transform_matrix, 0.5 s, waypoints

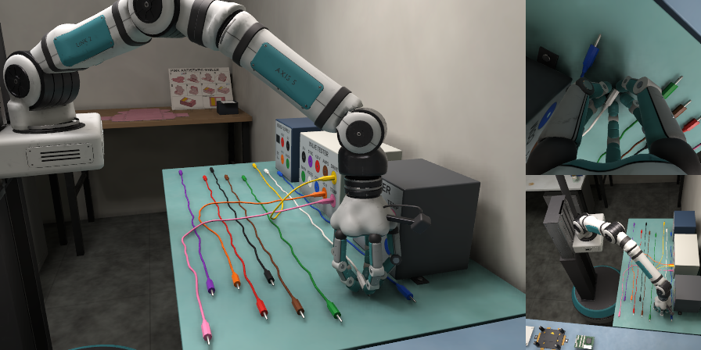R 559 -503 18, 1 -11 -99, -87 49 -6, 23, tips 0 -18 147, 19 -6 147, 11 15 147, -12 17 147, -20 -6 148. Base. Camera 184 -1027 393, 33 90 -29, 94 -35 -1
matrix: -0.491 -0.871 0.010 0.559 -0.866 0.487 -0.111 -0.503 0.092 -0.063 -0.994 0.018; gripper: 0.023; thumb: 0.000 -0.018 0.147; index: 0.019 -0.006 0.147; middle: 0.011 0.015 0.147; ring: -0.012 0.017 0.147; little: -0.020 -0.006 0.148
base: 0.000 0.000 0.000

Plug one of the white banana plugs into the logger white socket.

matrix: -0.491 -0.871 0.009 0.559 -0.866 0.488 -0.109 -0.505 0.090 -0.061 -0.994 0.021; gripper: 0.016; thumb: 0.000 -0.016 0.145; index: 0.016 -0.005 0.145; middle: 0.009 0.012 0.145; ring: -0.009 0.013 0.145; little: -0.015 -0.004 0.145
